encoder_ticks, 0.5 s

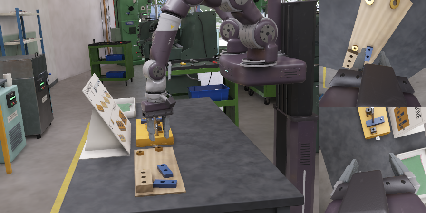R joints 37 27 40 77 31 55 -149, 411 -337 203, 7 48 -87, 100 -3 6, 94. L joints 18 38 32 88 1 23 -91, 435 308 114, 0 -1 -100, -95 -32 1, 42. Torso joints 823. Base. Camera 445 1486 506, -2 -97 -24, -100 3 -6
2474,2356,2502,2925,2404,2676,353,94,2252,2479,2408,3050,2062,2307,1017,42,823,0,0,2048

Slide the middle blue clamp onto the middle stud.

2474,2356,2502,2925,2403,2676,354,94,2319,2592,2409,2964,2037,2277,931,42,823,0,0,2048
